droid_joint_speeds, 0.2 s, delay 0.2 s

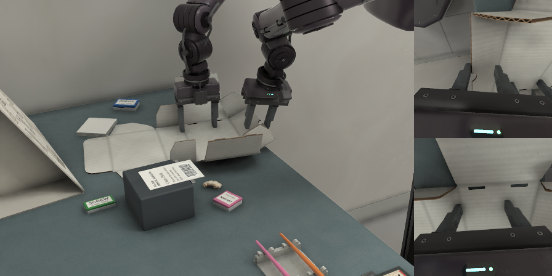R joints 78 30 -109 74 -63 -4 39, 517 -181 15, 0 -1 -100, -99 -12 0, 77. L joints 76 2 -111 92 -55 -25 89, 373 -109 38, 18 -21 -96, 98 8 16, 42. Torso joints 794. Base. Camera 650 1084 614, -11 -89 -45, -99 14 -3

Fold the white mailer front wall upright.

[0.00, -0.01, 0.00, -0.01, 0.00, 0.00, 0.00, 0.29, 0.00, 0.03, -0.01, 0.02, 0.06, -0.01, -0.04, 0.73, 0.000, 0.000, 0.000, 0.00]
